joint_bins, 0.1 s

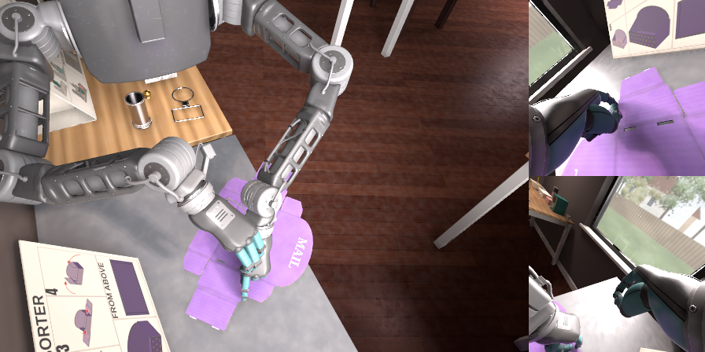R joints 64 21 -54 94 40 -71 30, 639 4 1004, 21 11 -97, 86 46 24, 0, tips 21 65 112, 21 73 125, -2 71 124, -13 70 121. L joints 82 27 -108 85 52 -40 55, 613 41 768, 0 0 -100, -90 43 0, 0, tips 32 -78 95, 29 -109 121, 5 -40 64, -10 -38 59. Torso joints 277. Base. Camera 863 -110 1607, -49 31 -81, 44 90 7

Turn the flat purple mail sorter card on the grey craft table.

128 128 128 128 128 128 128 0 128 128 128 128 128 128 128 128 128 128 128 128 128 128 128 128 128 128 128 0 128 128 128 128 128 128 128 128 128 128 128 128 128 128 128 128
